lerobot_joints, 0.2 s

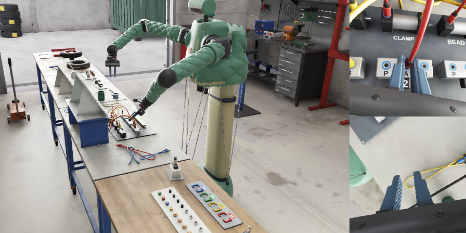R joints 107 75 -121 117 97 -58 -32, 656 -410 1094, 12 31 -94, 93 -36 0, 21. L joints 81 25 -127 117 11 -71 115, 659 3 879, 71 -12 -69, -17 -99 0, 11. Torso joints 847. Base. Camera 1396 2229 1866, -41 -83 -38, -90 43 2
{"right_j1.pos": 107.0, "right_j2.pos": 75.5, "right_j3.pos": -121.1, "right_j4.pos": 117.3, "right_j5.pos": 97.0, "right_j6.pos": -58.3, "right_j7.pos": -31.9, "right_grip.pos": 19, "left_j1.pos": 81.1, "left_j2.pos": 25.5, "left_j3.pos": -126.9, "left_j4.pos": 117.0, "left_j5.pos": 10.6, "left_j6.pos": -71.1, "left_j7.pos": 115.0, "left_grip.pos": 10, "t1.pos": 847.4, "forward.pos": 0.0, "left.pos": 0.0, "turn_left.pos": 0.0}

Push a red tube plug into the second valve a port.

{"right_j1.pos": 107.0, "right_j2.pos": 75.3, "right_j3.pos": -121.1, "right_j4.pos": 117.1, "right_j5.pos": 97.2, "right_j6.pos": -58.4, "right_j7.pos": -32.0, "right_grip.pos": 19, "left_j1.pos": 79.0, "left_j2.pos": 25.6, "left_j3.pos": -126.0, "left_j4.pos": 114.9, "left_j5.pos": 10.6, "left_j6.pos": -69.6, "left_j7.pos": 113.8, "left_grip.pos": 0, "t1.pos": 845.5, "forward.pos": 0.0, "left.pos": -0.1, "turn_left.pos": 0.0}
